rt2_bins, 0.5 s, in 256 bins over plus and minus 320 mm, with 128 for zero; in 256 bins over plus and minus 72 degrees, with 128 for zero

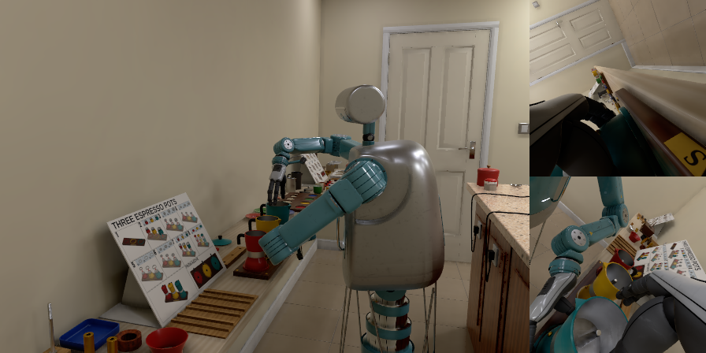R 440 -192 200, 0 0 -100, 8 100 0, 96, tips 16 -12 123, 24 104 125, 7 106 126. L 431 -186 46, 89 -29 -34, 31 95 0, 86, tips 15 4 124, 24 -98 125, 6 -96 126. Base. Camera -18 1403 551, 30 -94 -16, -95 -31 0

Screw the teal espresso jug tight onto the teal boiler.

0 128 128 122 128 128 190 0 128 128 128 128 128 128 128 128 128 128 128 128 128 128 128 66 128 128 128 128 128 128 128 128 128 128 128 128
